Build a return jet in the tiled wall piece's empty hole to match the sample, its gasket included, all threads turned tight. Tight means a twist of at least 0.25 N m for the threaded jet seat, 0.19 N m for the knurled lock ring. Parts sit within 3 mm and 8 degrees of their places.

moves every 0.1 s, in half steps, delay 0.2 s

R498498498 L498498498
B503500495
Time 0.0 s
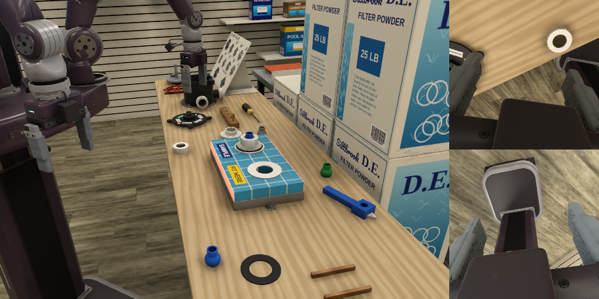C526 R419582410501600500453500412094e378469421 L473591559501600500453501412094e434480535

B512498481
B523496464
B533495448
B539494438
B541493435
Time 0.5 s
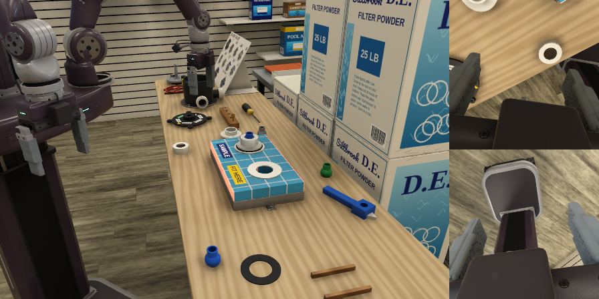C526 R418581403501600499447500415094e379469417 L482590547501600500447500415094e441480528

B539493439
B534494447
B524496461
R494498505 B512498480
hold
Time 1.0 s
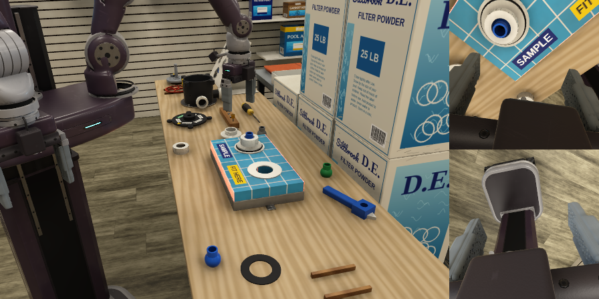C526 R417582378500600500430500428094e381469401 L511591505500600501430501429094e465480496

hold
hold
hold
hold
hold
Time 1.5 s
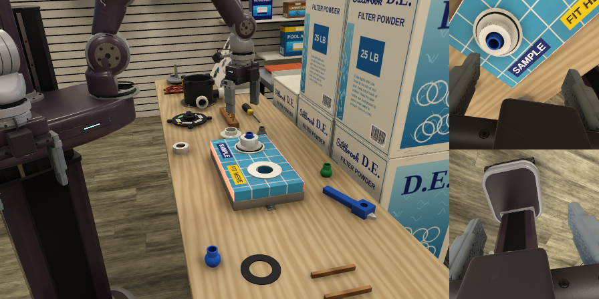C526 R416581377501600499429500430094e381469399 L512591503501600500429500430094e468480491

hold
hold
L498498474500490500500
L500500444500480500500
L502512418500476500500
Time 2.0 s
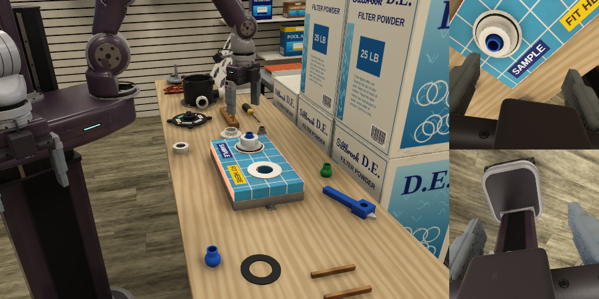C526 R416582377500600500429500430094e381469399 L513591502501600500429501430094e468480491

L501524404500474500500
L502534397500474500500
L501538395500476500500
L501538395499476498500
L501540395497476499500
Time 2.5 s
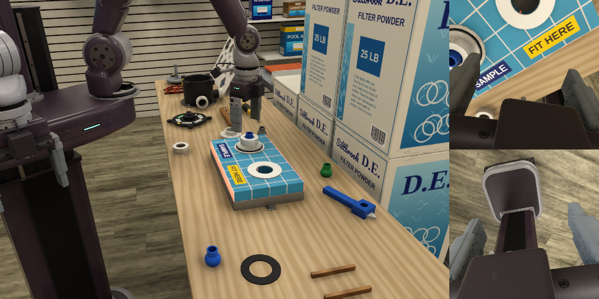C526 R416582377500600500429500430094e381469399 L513596479500600501447501415094e472482480

L501540395497476499500
L502542397497474499500
L502542397497474499500
L502542397497476499500
L502544397499476498500
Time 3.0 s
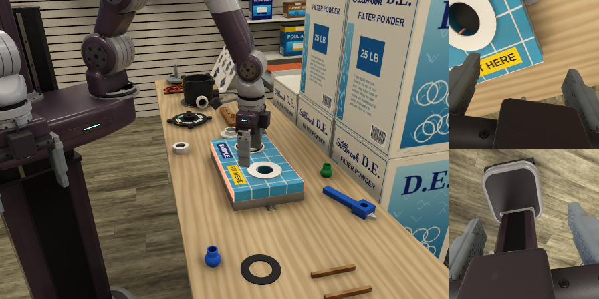C526 R416582377500600500429500430094e381469399 L514608452500600501467501406094e478490464

L502544397499476498500
L502544397497474499500
L503544399497474499500
L503546399497476499500
L501546400497476499500
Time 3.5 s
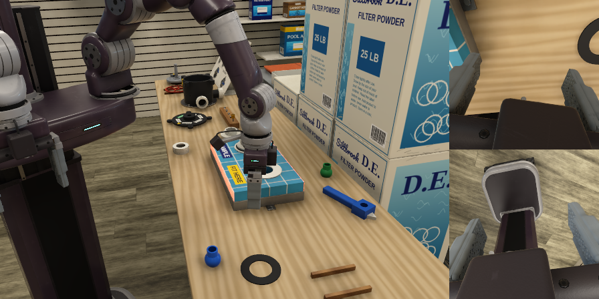C526 R416582377500600500429500430094e381469399 L515619424500600501489501401094e481503447

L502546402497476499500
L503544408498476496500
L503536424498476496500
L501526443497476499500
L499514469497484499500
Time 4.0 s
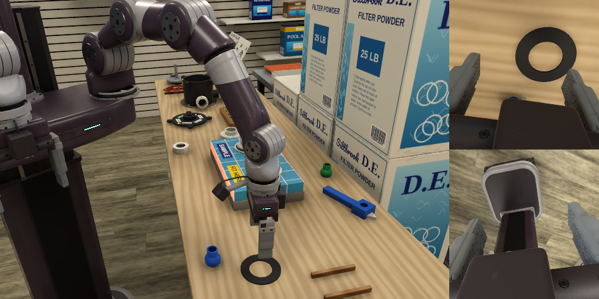C526 R416582376500600500429500430094e381469399 L516632399500600501511501401094e481521431

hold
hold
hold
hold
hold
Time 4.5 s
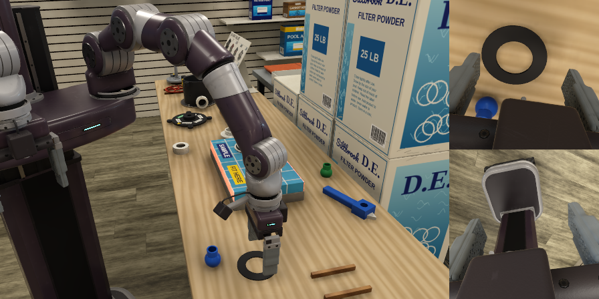C526 R416582377500600500429500430094e381469399 L516634394500600500521500402094e481527427

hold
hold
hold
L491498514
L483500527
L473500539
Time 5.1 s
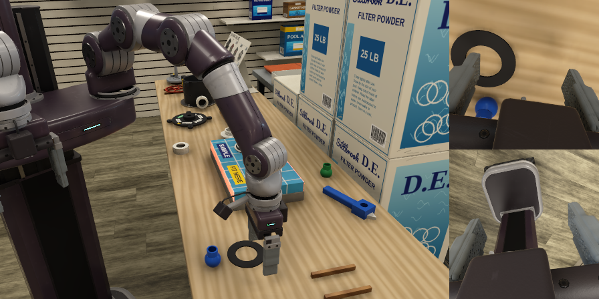C526 R416582377500600500429500430094e381469399 L516634394500600500520500402094e481527427

L470502545
L472514545
L479526536
L486534521
L495534507
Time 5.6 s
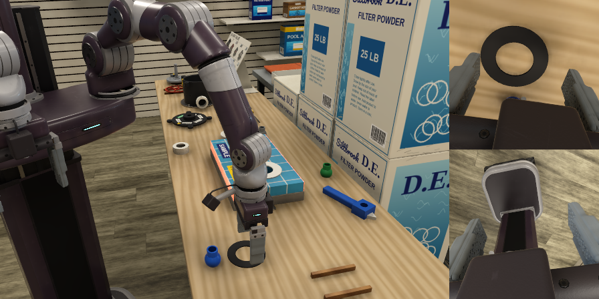C526 R416582377500600500429500430094e381469399 L510637404500600500520500402094e480522430

L498528501
L498520501
hold
hold
L498500501
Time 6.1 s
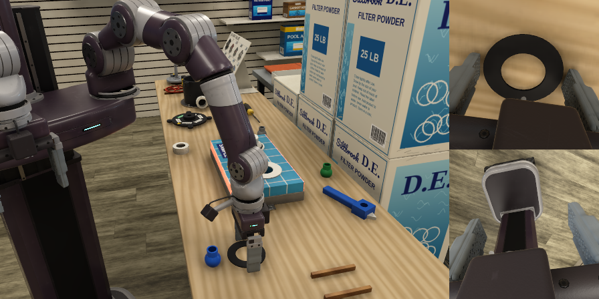C526 R416582377500600500429500430094e381469399 L509644406500600500520500402094e481528430

hold
hold
hold
L498498501500500500490
hold
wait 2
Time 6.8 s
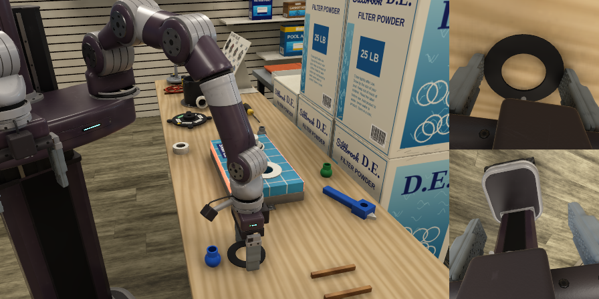C526 R416582377500600500429500430094e381469399 L509644406500600500520500402086e481528430

L498492501500498500500
L499470507500490500500
L501444515500480500500
L508430541500476500500
L515430567500474500500
L519440587501474502500
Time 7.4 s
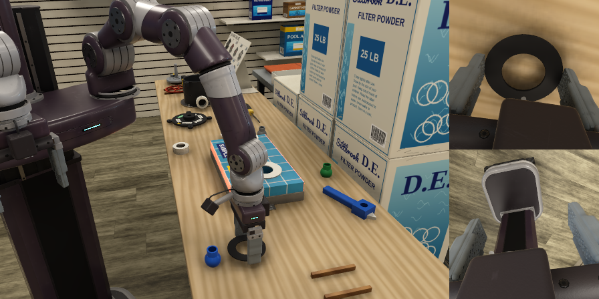C526 R416582376500600500429500430094e381469399 L509639407500600500527499404085e481522432

L520452598501474502500
L523464603503474501500
L525472607503474501500
L523478608502474499500
L524482609502474499500
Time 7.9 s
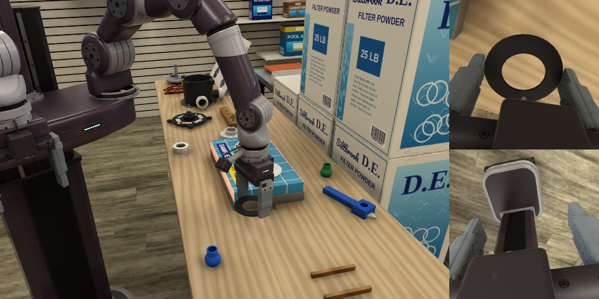C526 R416582377500600500429500430094e381469399 L515625429500600499549499413085e483507447

L524486609503474501500
L524490609501474502500
L523494608500474500500
L522498601502472499500
L519502583502472499500
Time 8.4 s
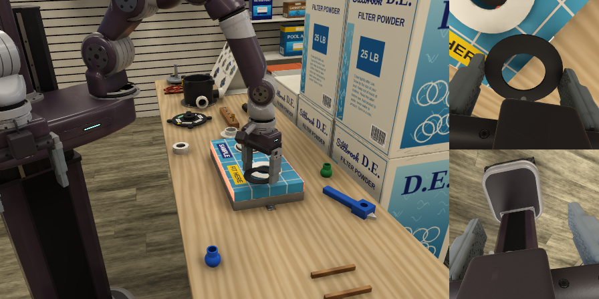C526 R416582377500600500429500430094e381469399 L522621457500600499568500427085e488503465

L512504561502476499500
L507502535502486499500
L500498513502494499500
hold
L496498500502500499500
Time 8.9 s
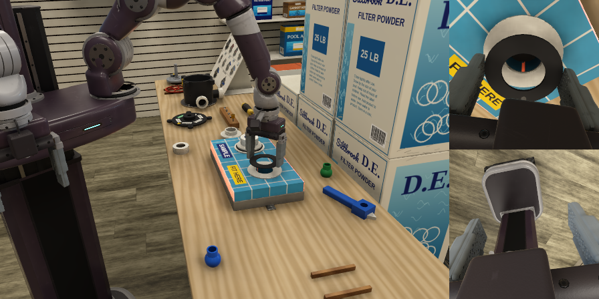C526 R416582377500600500429500430094e381469399 L526621475500600499582499443085e490504477

hold
hold
L500508500
L501518502
L498522501
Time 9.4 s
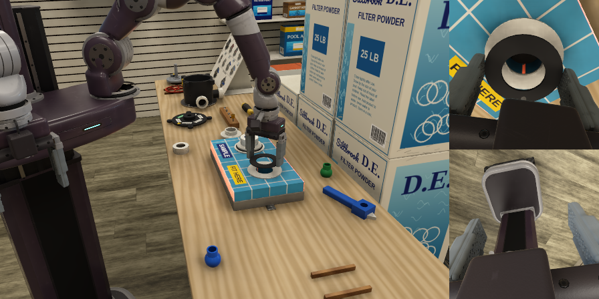C526 R416582377500600500429500430094e381469399 L526621476500600500582500443084e490504477

L498522501
L496518502
L496512502500500500510
L497506499
hold
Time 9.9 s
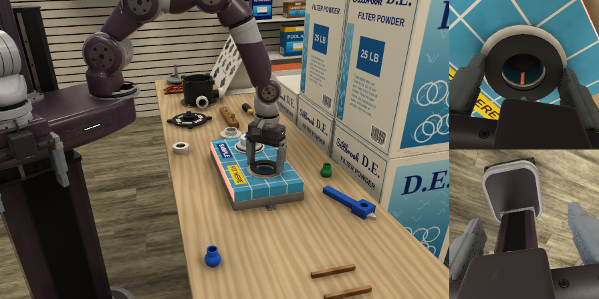C526 R416582377500600500429500430094e381469399 L527627476500600500582500443085e492509477

hold
hold
hold
L498482501500490500500
L496464502500480500500
L493452513500476500500
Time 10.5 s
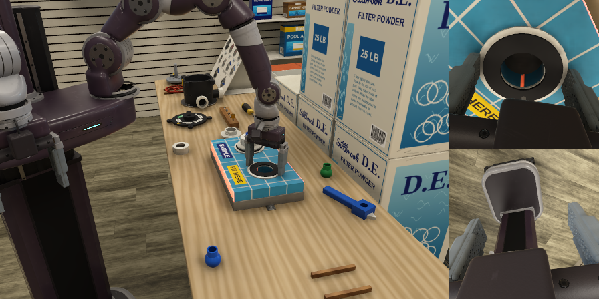C526 R416582377500600500429500430094e381469399 L527628476500600500583500444094e493510477

L488446529500476500500
L483446557500476500500
L477448580500474500474
L473458594500474500500
L471468599501476502500
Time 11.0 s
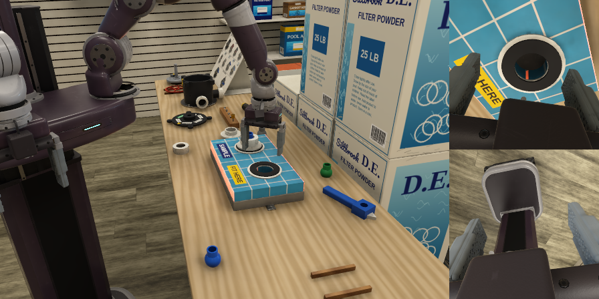C526 R416582377500600500429500430094e381469399 L525615484500600500593499463094e488500482

L469480603501476502500
L469486605503476501500
L468492605503476501500
L470498606503476501500
L470506606500476500500
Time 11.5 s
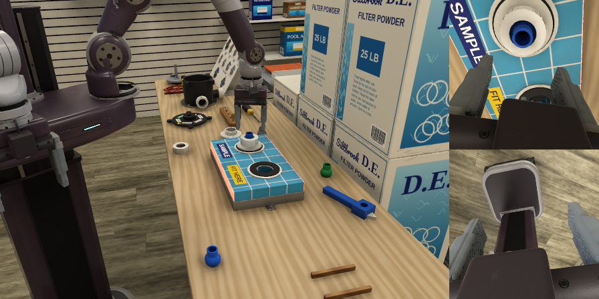C526 R416582377500600500429500430094e381469399 L518609511500600499599500485068e481494497

L469512605500476500500
L469520605503476501500
L470528602503476501500
L471538599503476501500
L474544595503474501500
